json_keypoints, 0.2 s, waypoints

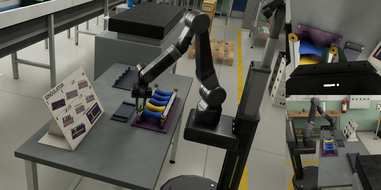R 433 154 106, -1 0 -100, 93 37 -1, 28. Base. Camera 86 1586 916, 21 -87 -44, -96 -27 9
{"arm": {"points": [433.7, 153.5, 226.4, 410.5, 144.6, 106.5, 455.5, 162.6, 106.2]}, "base": [0.0, 0.0, 0.000]}

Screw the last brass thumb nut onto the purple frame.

{"arm": {"points": [433.1, 153.0, 215.8, 423.4, 149.5, 95.8, 442.0, 156.9, 95.8]}, "base": [0.0, -0.2, 0.000]}
